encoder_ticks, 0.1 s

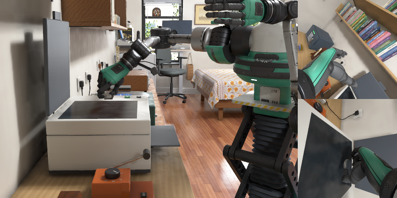R joints 113 84 -114 118 -135 64 -153, 493 -423 233, 7 -51 -86, 99 16 -1, 20, tips 16 23 106, 17 71 107, 6 45 65, -10 42 58, -22 41 52. L joints 39 -1 -19 138 11 -80 96, 458 0 538, 44 -90 -4, -90 -44 -3, 96, tips 15 12 123, 21 -106 124, 4 -106 125, -13 -107 122, -28 -104 102. Torso joints 296. Camera 1217 486 468, -71 -67 -20, -69 73 0
3330,3003,749,3391,511,2775,305,20,16,23,106,17,71,107,6,45,65,-10,42,58,-22,41,52,2490,2039,1828,3618,2169,1135,3135,96,15,12,123,21,-106,124,4,-106,125,-13,-107,122,-28,-104,102,296

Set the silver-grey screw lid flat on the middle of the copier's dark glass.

3301,3002,737,3356,487,2727,309,5,17,26,105,18,68,106,6,45,65,-10,42,58,-21,41,52,2490,2039,1828,3618,2169,1135,3135,96,15,12,123,21,-106,124,4,-106,125,-13,-107,122,-28,-104,102,296
